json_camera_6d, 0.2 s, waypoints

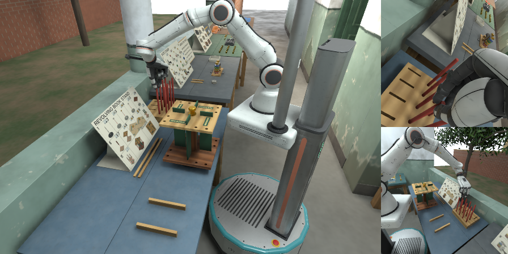R -209 -253 1421, 2 83 55, 25 -54 81, 0, tips 21 56 177, 34 77 178, 8 77 178, -14 58 84, -30 58 76. Base. Camera 816, -1 -84 -55
{"arm": {"position": [-0.209, -0.253, 1.421], "rotation": [-0.969, -0.119, 0.218, 0.248, -0.538, 0.806], "gripper": 0.000, "thumb": [0.021, 0.056, 0.177], "index": [0.034, 0.077, 0.178], "middle": [0.008, 0.077, 0.178], "ring": [-0.014, 0.058, 0.084], "little": [-0.030, 0.058, 0.076]}, "base": [0.000, 0.000, 0.000]}

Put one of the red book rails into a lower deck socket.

{"arm": {"position": [-0.210, -0.275, 1.406], "rotation": [-0.969, -0.118, 0.218, 0.247, -0.537, 0.806], "gripper": 0.001, "thumb": [0.022, 0.066, 0.174], "index": [0.032, 0.072, 0.176], "middle": [0.008, 0.073, 0.176], "ring": [-0.014, 0.059, 0.081], "little": [-0.030, 0.058, 0.074]}, "base": [0.000, 0.000, 0.000]}
